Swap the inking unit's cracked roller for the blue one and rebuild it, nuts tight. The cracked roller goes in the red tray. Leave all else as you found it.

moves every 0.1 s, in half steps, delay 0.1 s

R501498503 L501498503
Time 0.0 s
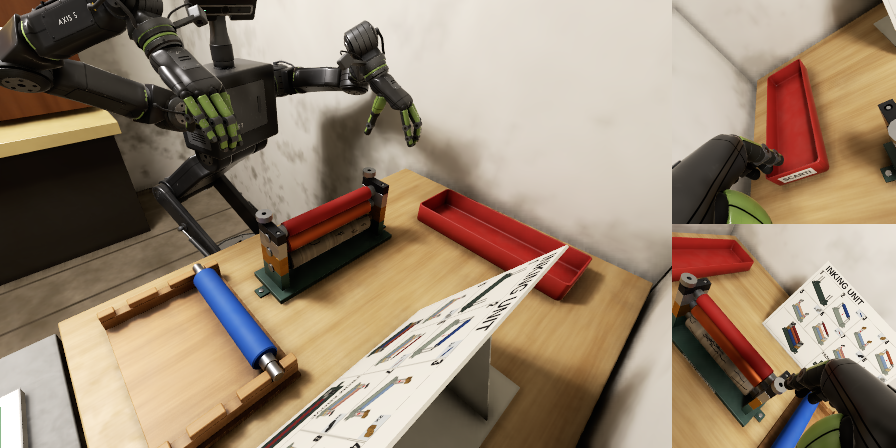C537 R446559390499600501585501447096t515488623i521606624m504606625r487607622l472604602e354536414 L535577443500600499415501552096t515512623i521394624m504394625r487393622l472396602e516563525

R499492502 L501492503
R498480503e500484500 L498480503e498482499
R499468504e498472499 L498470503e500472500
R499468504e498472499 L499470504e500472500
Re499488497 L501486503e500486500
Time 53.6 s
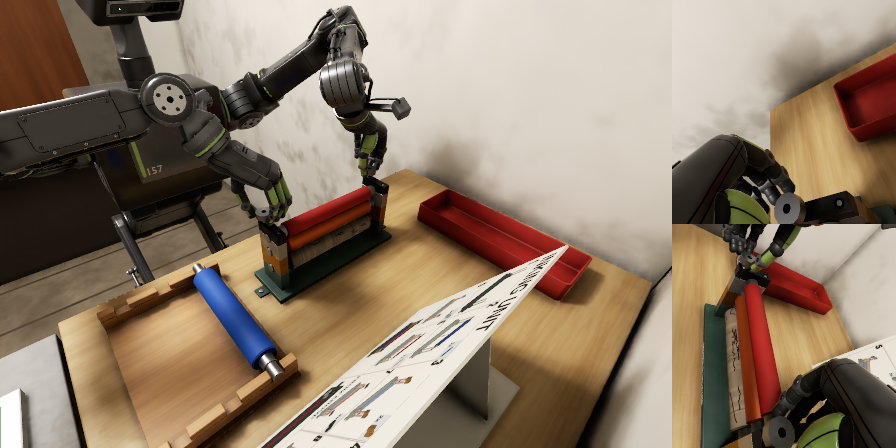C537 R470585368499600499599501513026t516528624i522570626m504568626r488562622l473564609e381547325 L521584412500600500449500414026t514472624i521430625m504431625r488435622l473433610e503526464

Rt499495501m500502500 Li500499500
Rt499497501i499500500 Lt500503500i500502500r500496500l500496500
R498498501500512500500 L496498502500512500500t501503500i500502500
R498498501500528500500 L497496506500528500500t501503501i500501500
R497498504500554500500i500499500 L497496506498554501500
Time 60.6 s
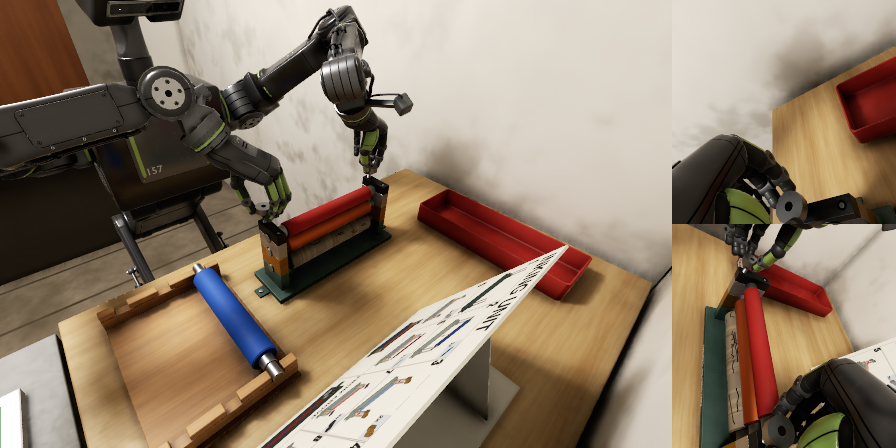C537 R470584368499600499599501513019t516531624i521567626m503564624r488559622l472562609e381546326 L521582412500600500449500414019t516467623i522431626m503435625r488440622l472437609e503526464

R496496502t501514496i500487497m501496499 Lt501488497i499512497m501504499
Rt501509497i500490497m500497499 Lt500491498i499510498m501503499
Rt500507498i500491498 Lt500491498i499509498m501502499
Rt500507498i499492498m500498499
Rt501512497i499489497m500497499 L498496501t501492498i500507498m500501500
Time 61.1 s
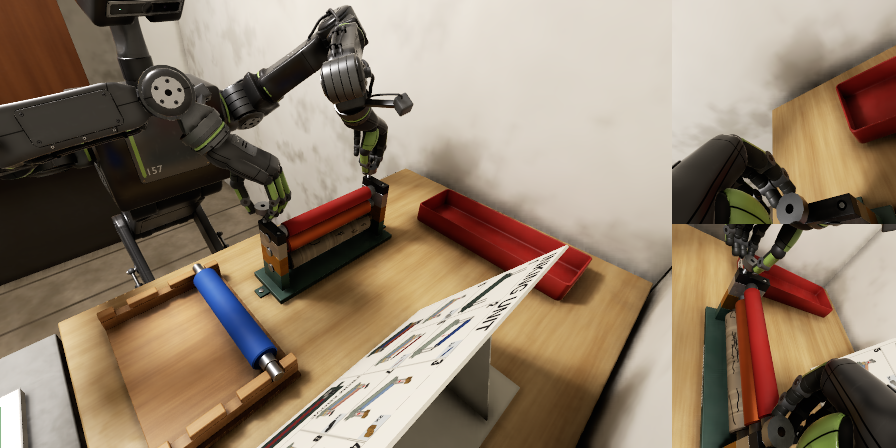C537 R470583368499600500599501512021t515529624i521567626m504564625r488559622l472562609e381545326 L521582412500600500449500414021t515470624i521433626m504435625r488440622l472437609e503526464

R498486501t502519494i499486496m501496498 L498480501e488484500
R498470501t502521494 L499458503500502500500e476468502
R487460505500502500500i499485496m500495499l501499500 L506458511500512500500t501490497i499508498m500502499e482474517
R474460510500506500500 L517474523500522500500t501489497i499509498m500503499e497494536
R458482519500510500500t502518494i499486496 L526498531500530500500t501488497i499510498e509510550
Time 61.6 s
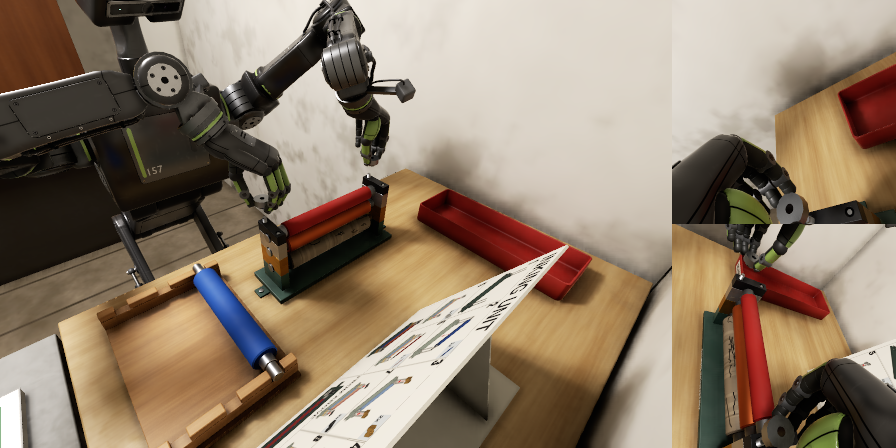C537 R469579369499600500599501512020t515530624i521567626m504564625r488559622l472562609e381543327 L522576412500600500446500416021t515470624i521432626m504435625r488440622l472437609e500521465

R443510525500516500500t502514496i500488496m501496498 L532518537500534500500t502484495i499512497m500504498e516520558
R433528528500518500500t501509498i500491498m501497499 L534530541500536500500t502485496e520532565
R430530527500518500500t501506498i500492498m501498499 L538534543500536500500t501487496i500510497m501503499e523544570
R438542525500518500500t500506498i499493498 L543538549500534500500
R452554520500518500500t500505499i499494499m500499500 L550544557500534500500
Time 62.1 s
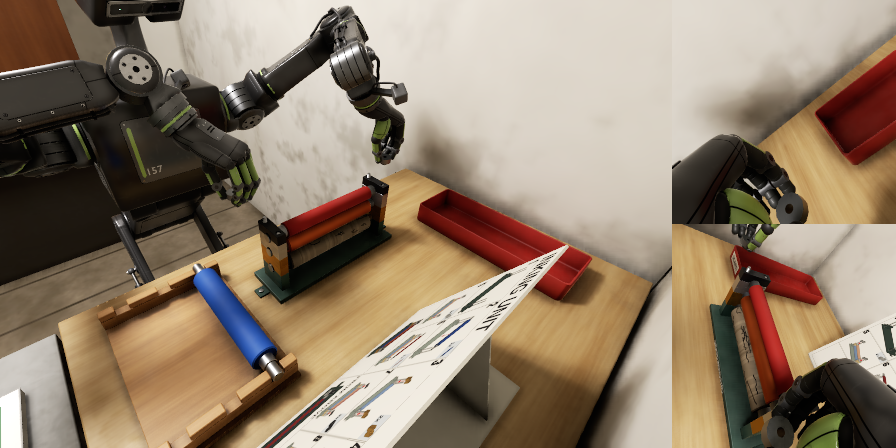C537 R455581375500600500600500498021t515529624i521566626m504563625r488559622l473561609e372540326 L531581422500600500423500437020t516470624i521433626m504436625r488440622l472437609e504528481

R470566512501518502500t501509498i499493498 L553550560500534500500t501485496i499511497e514578588
R487574505501518502500t502514496i500490497m500497499 L557552562499534498500t502483495i499512497m500504499e513602589
R496578502500516500500t502515496 L558554564499532498500e504614587
R498578501500516500500t501513497 L556554565500532500500t502484495e492606580
R497578499500516500500 L549554560500534500500t502487496i499511497e481592570
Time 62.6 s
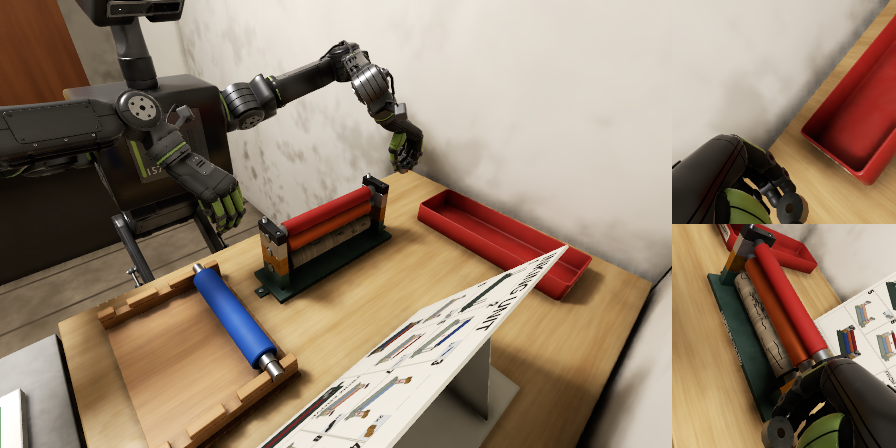C537 R448599378499600500598501482021t515529624i522566626m504563625r488559622l473561609e373544324 L546595438500600500407500464020t515469624i521432626m504435625r488440622l472437609e507551504

R496574497500514500500 L541554548500534500500t501488496i499510497m500503498
R496562497500512500500t502512497i499491498 L528558535499534498500t501489497m500503499
R497548499500510500500t502511497i499492498m500498499 L517560523499536498500
R497536499t502510498 L506554511500530500500t502483495i499513497m500504499
R497526499499504498500t501509498i499493498 L502546504500522500500t502479493i499514496m501505498
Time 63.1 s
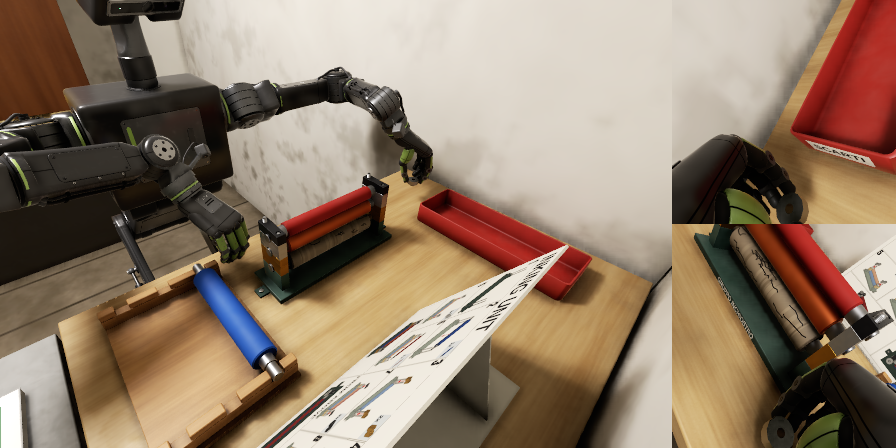C537 R448618378499600500595501470021t515528624i521566626m504563625r488559622l473561609e380555323 L557613450499600500400499498021t515470624i521433626m504435625r488440622l472437609e500571520

R497522499i499492498 L500536500499512498500i499515496r500501500l501501500
R498520501 L497528499t502482494i500514496
R497512499 L496516500500502500500t501484495
Li500513496l500501500
Lt501485496i499512497m500504499
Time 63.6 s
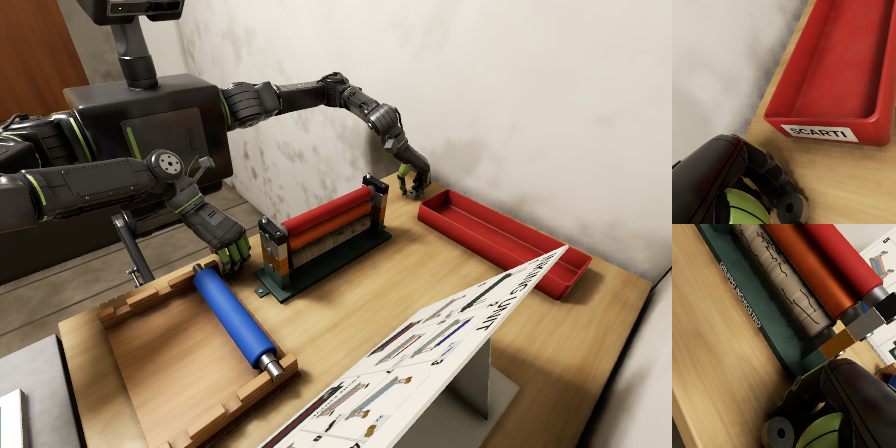C537 R448624378500600500595500468021t515528625i521566626m504563625r488559622l473561609e382558322 L557621451500600500400500506020t515469624i522433626m504435625r488441622l473438609e499572522

hold
Rt501509498i500493498 Lt502486496
Lt502488497i499510498m500503499
Lt501491498i499509498
Rt501510498i500492498 L498496496t501493498i499508498m500502499
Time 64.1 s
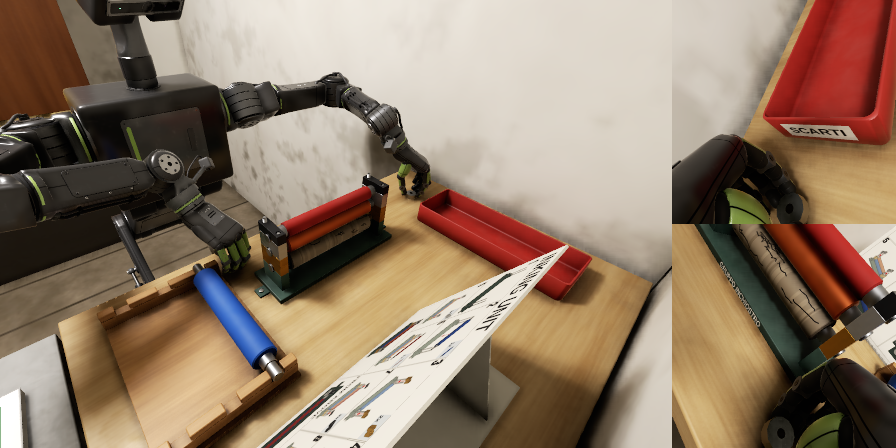C537 R448624378500600500595500468021t515528625i521566626m504563625r488559622l473561609e382558322 L557621451500600500400500506021t515470624i521433626m504435625r488441622l473439609e499572522

Rt501511497 Lt501495498i499507498m500501499
L499498498t501496499i500506499m500501500
Ri499492498 Lt501494499i500505499
Rt502512497 Lt501488497i500508498
Rt501507499i499495499m500499500 Lt501492498i500505498
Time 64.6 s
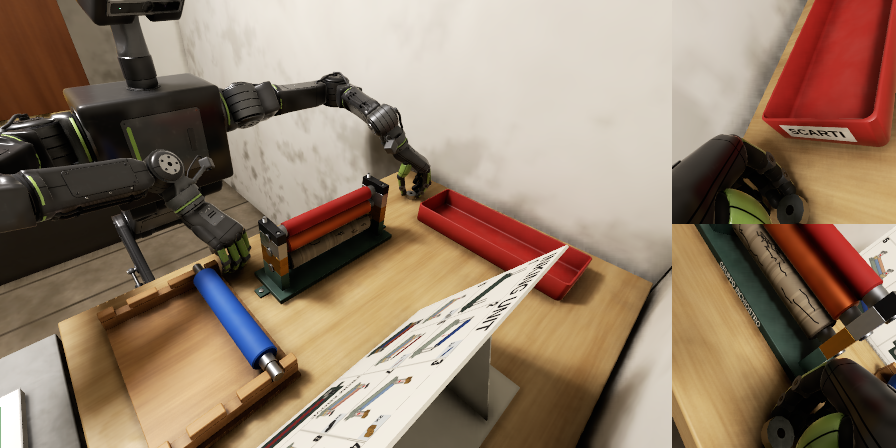C537 R448624378500600500595500468021t515528624i521566626m504563625r488559622l473561609e382558323 L557621450500600500400500506022t516471625i521433626m504436626r488441622l473439609e499572521

Rt500501500i500499500 Lt500499500i500501500
Rt500498500i501502500m500502500r500502500l500502500 Lt500503500i500498500m500498500r500498500l500498500
hold
hold
hold
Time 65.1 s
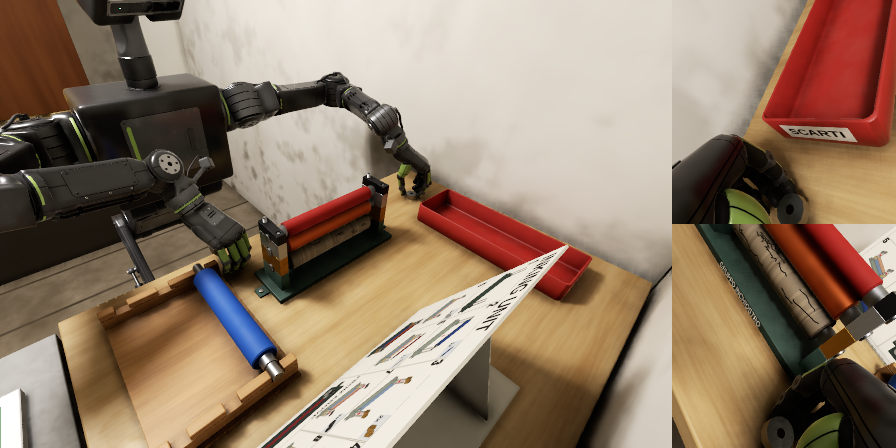C537 R448624378500600500595500468025t515526625i522568626m504565625r488561622l473563609e382558323 L557621450500600500400500506026t515473624i521431626m504434626r488439622l473437609e499572521

Rt500498500i500502500m500503500r500503500l500503500 Lt500503500i500498500m500497500r500493500l500493500
Li500499500r500491500l500491500
Ri499501500r500508500l500507500 Lt500502500
hold
Rt500498500i499501500m500502501r500506500l500506500 L498492501t500501500i500499500m500498500r500498500l500498500
R498492501 L498480501500502500500
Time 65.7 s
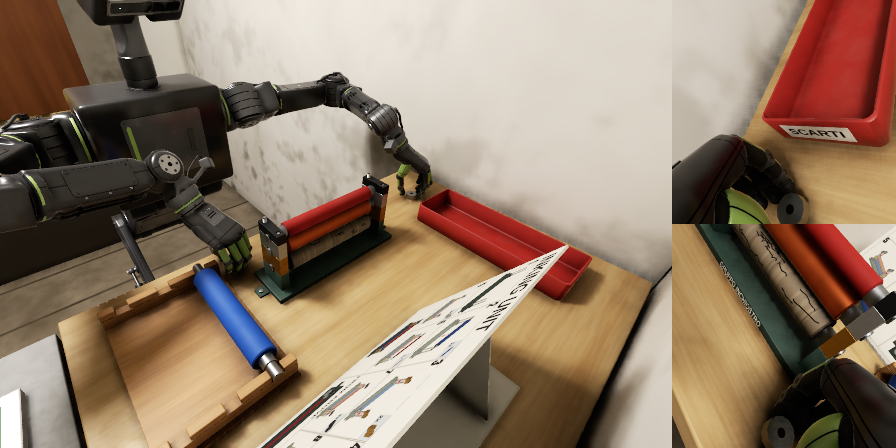C537 R448624378500600500595500468029t515524624i521570626m504568625r488569622l473570609e382558323 L557621450500600500400500506031t515476624i521430626m504431626r488430622l473428609e499572522

R498478501500502500500t500497500i500503500m500504500r500503500l500504500 L497460499500506500500t500503500i500497499m500497499r500497500l500496500
R497456499500508500500 L499432498500512500500t500503500l500497500
R497436499500514500500t500496500i500504500m500505500r500504500l500504500 L494412494500518500500t500505500i500496500m500496500r500495500l500495500
R498424501500518500500 L483404482500520500500l500497500
R498418501500518500500t500495500i500504500m500505500r500505500l500505500 L472408465500520500500t500504500i500496500m500496500r500496500l500496500
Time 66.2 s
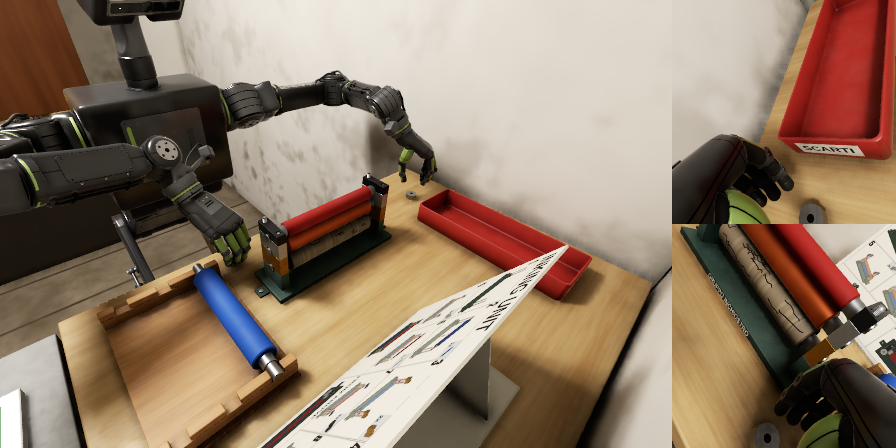C537 R448615378500600500593500463037t515521624i521573626m504573625r488574622l473575609e381553324 L557608450500600500401500514038t515480624i521426625m504427625r488426622l472424610e499572522

R498416501500518500500 L457424446500518500500t500503500
R501418497500518500500t500495500i500505500m500505500r500504500l500505500e496442523 L444442432502516499500t500503500i500497500m500497500r500497500l500497500
R510420492500520500500m500503500l500503500 L439456422502514499500
R522424486500520500500t501495500i500505500m500504500r500505500l500504500 L438466420500514500500t500504500i500497500m500496500r500497500l500497500
R537432480500518500500m500503500 L437470423498516501500
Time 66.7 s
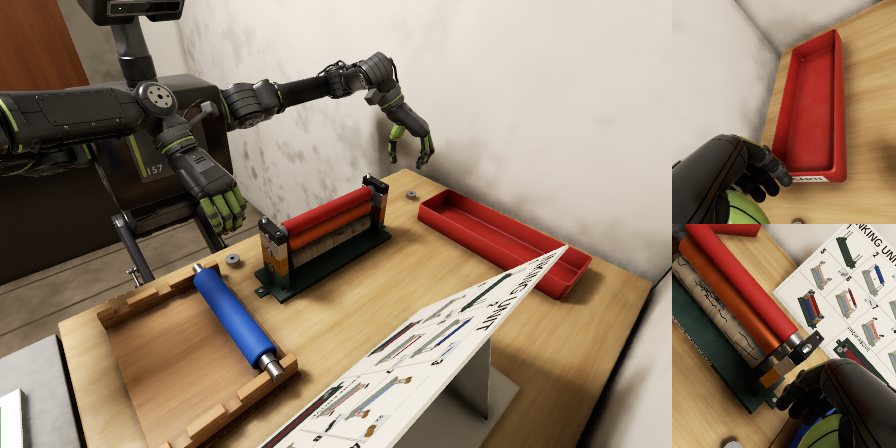C537 R449594377500600500585500447050t514514624i521579626m504580625r488580622l473582609e381538329 L546590435500600500405500530047t515484624i522421625m504422625r488421622l472419610e504563514

R548446471500518500500t500495500i500505500m500505500r500505500l500504500 L441472427498518501500t500505500i499495500m500495500r500495500l500495500e515458457
R559464465500518500500 L449476437500522500500e510460465
R562476463499518498500t500495500i500504500m500505500r500504500l500504500 L458478448500524500500t500505500i500495500m500495500r500495500l500496500
R562484463499518498500 L465482458500524500500l500497500
R555496467499518498500t500495500i500504500m500504500r500505500l500503499 L469486465500524500500t500506500i500495500m500495500r500495500l500496499
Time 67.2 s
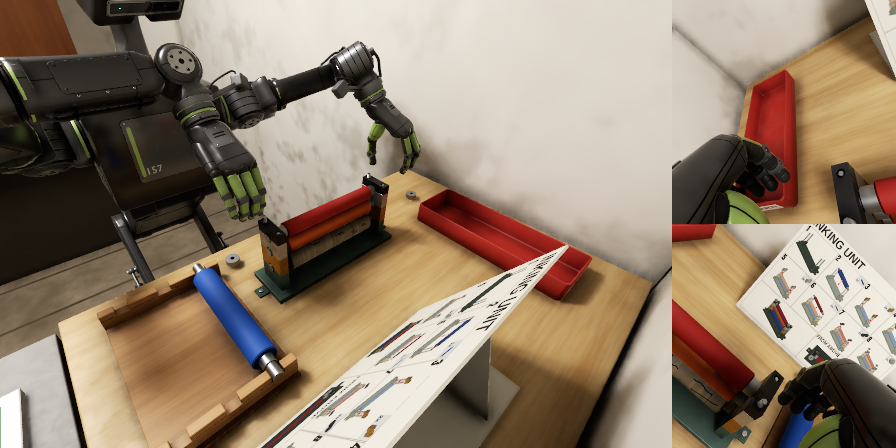C537 R463581369499600500575500434063t515508624i521586626m504586625r488586622l472588609e387533334 L532583417500600500412500547060t515490624i521416625m504416625r488415622l472412610e508552503

R539510476499518498500m500503500l500503499 L475490471498524501500
R524522485499518498500t500496500i500504500m500504500r500504500l500504499 L478496478498524501500t500505500i500495500m500495500r500495500l500495498
R511532491499516498500 L486512487500522500500l500497499
R503538496499512498500 L492526493500518500500
R497538499 L495534498
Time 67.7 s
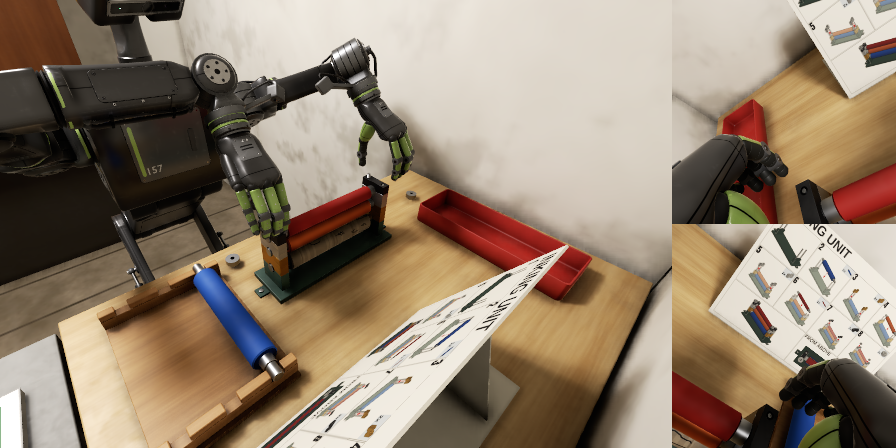C537 R473586363500600499562499422075t515502625i521591626m504592625r488592622l473592608e395536337 L526584410500600500425500566074t515498624i521408625m504408625r488408622l472407608e509552501

R496528500 L496532502
R497512499
L497502499
hold
R496498502t500509500i500493500m500490500r500492500l500490501 Lt500490500i500509500m500510500r500509500l501509502
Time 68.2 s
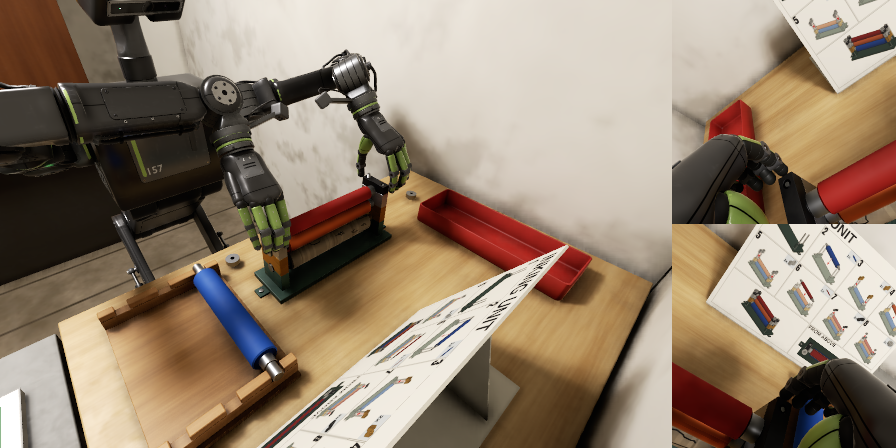C537 R473591363500600499561499421075t515502625i521591626m504592625r488592622l473592608e396538336 L526589410500600500427500568075t515498624i521408625m504408625r488408622l472406608e509554502

Rt500511500i500490500m500488500r500489500l500487501 L498498501t500488500i500512500m500512500r500511500l500512502
Rt500511500i500491500m500488500r500489499l500488500 Lt500488500i500512500m500512500r500511500l500513501
Rt500499500i500502500m500497500r500493500l500500499 Lt501500500i500501500m500503500l500504500
Rt501505500i500499500m500501500r500499500 Lt501495500i500503500m500498500
R497498499t501512499i499495499m500501499 Lt501487499i499507500m501499500
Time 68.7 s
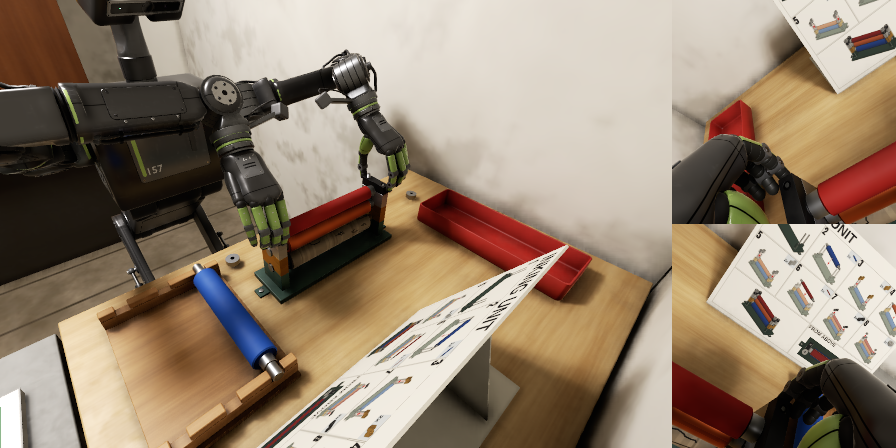C537 R473591363500600499561499421058t515509625i521586626m504579625r488580622l473579609e396538336 L526589410500600500427500568057t515490625i521415626m504421625r488420622l472421610e509554502

Rt501518498i499491499m500498499 Lt501481498i499511499m501502499
Lt501483498
Rt501519497i500487499m500494499r500496500l500496501 Lt501482498i500515499m500505500r500503500l500502499
Ri500486500m500495500 Li500516499m500504500l500503499
Ri500486499r500496500 Ll500502500
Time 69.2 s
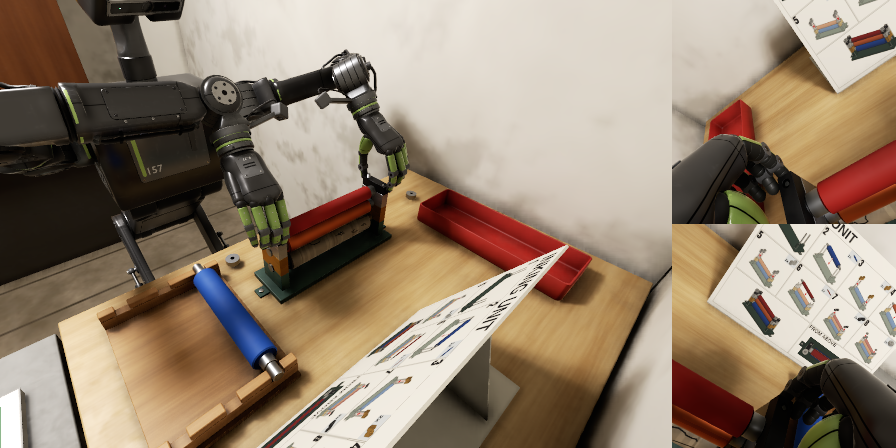C537 R473592364500600499561499421053t515513624i521586625m504576624r488578622l473580609e396538336 L526589410500600500427500568053t515487624i521414625m504423625r488422622l473421609e509554502

Rt502518498l500499500
hold
R499490498 L497490499
R499472498 L497474499
R497450499 L497454499
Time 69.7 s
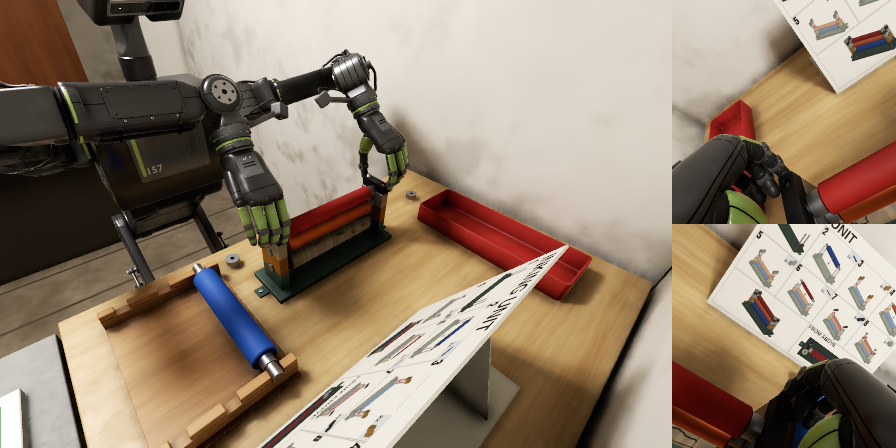C537 R473590363500600499561500421052t514513624i522586625m504574624r488576622l473578609e396537337 L526587410500600500427500568052t514487624i522414625m504425624r488424622l473422609e509554502

R497432499 L497438499e494472494
R503430494500498500500 L498432501
R512442480500494500500 L499432507500498500500t503483498
R522470465500490500500 L502454515500494500500
R535516451500486500500 L505508529500490500500
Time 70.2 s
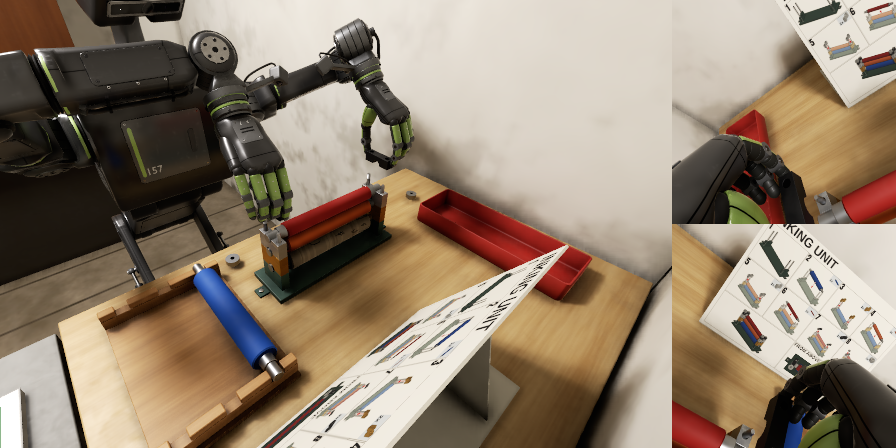C537 R476576359500600499564500423052t514514624i522587625m504574624r488576622l473578609e394533338 L526572411500600500425501567052t514487624i522414625m504425624r488424622l473422609e508548500

R542552440500484500500 L507558542500486500500
R544566439499484498500 L506580544500486500500
R542568440499484498500 L505582543502486499500
R539568442499484498500 L505582543502488499500
R535574447499486498500 L505582543500488500500
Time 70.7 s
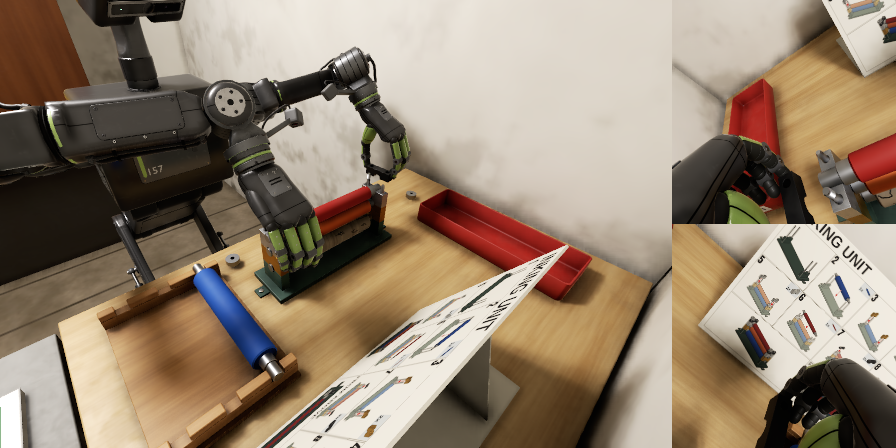C537 R487590345499600499574500433052t514514624i522587625m504574624r488576622l473578609e396543334 L528589421500600500418500558052t514487624i522414625m504425624r488424622l473422609e507558509

R527582458499488498500 L505582543500486500500
R517590472 L505582538500488500500
R506588485501496497500t503517498i498484499 L502578529500490500500
R500578496 L500568521
R497558499500500500500 L499550510t503482498i498516499
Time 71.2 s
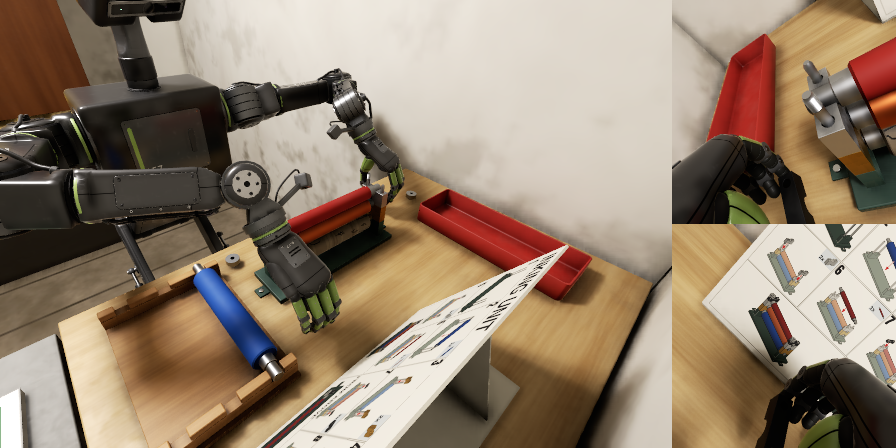C537 R493615337500600499579499439052t515514625i521587625m504574624r488576622l473578609e398559330 L530613431500600500413500549052t515487624i522414625m504425624r488424622l473422609e501570520

R498542501 L499536503499498498500
R498530501 L498528501
R497522499 L496520500
R497510499 L497508499
hold
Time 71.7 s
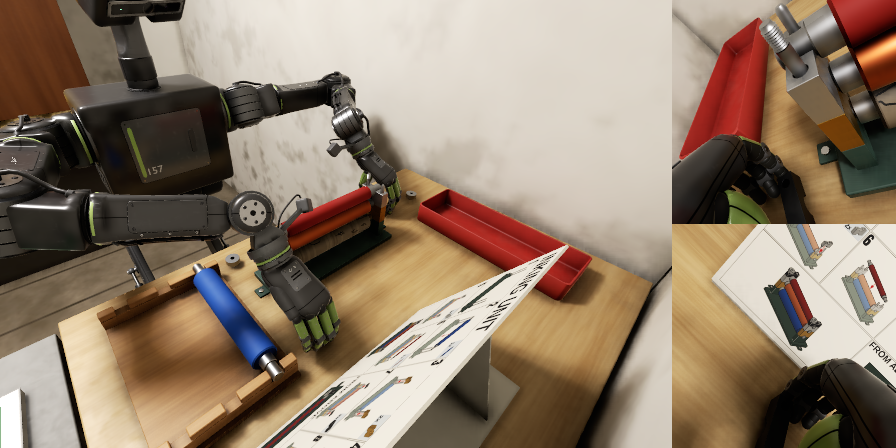C537 R493623337500600499579500439052t515514625i520587625m504574624r488576622l473578609e399563330 L530621432501600500412501548052t515487625i520413625m504425624r488424622l473422609e500571520

hold
Rt501514498i500487500 Lt502485498i500514499
Rt500506499i500494500 Lt501494500i500506500
Rt500499500i500501500m500501500r500501500l500501500 Lt500501500i500499500m500499500r500499500l500499500
Rt500497500i500502500m500503500r500503500l500503500 Lt500503500i500497500m500497500r500497500l500497500
Rt500496500i500504500m500505500r500505500l500505500 Lt500503500i500497500m500496500r500496500l500496500
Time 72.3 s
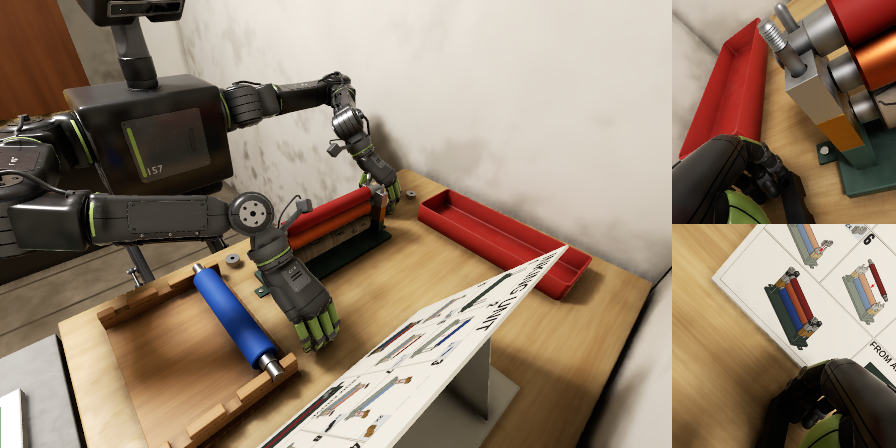C537 R493623337500600499579500439054t515512624i521589625m504575624r488576622l473579609e399563330 L531621432500600500412500548055t515488625i521412625m504424624r488423622l473421609e501571520

hold
Rt500497500i500501500m500507500r500507500l500503500 Lt500503500i500501500m500495500r500494500l500496500
Rt500499500i500496500l500504500 Lt500501500i500504500m500495501l500496500
Rt500497500i500496500m500507501r500506500l500506500 Lt500503500i500503500m500493501r500494500l500493500
hold
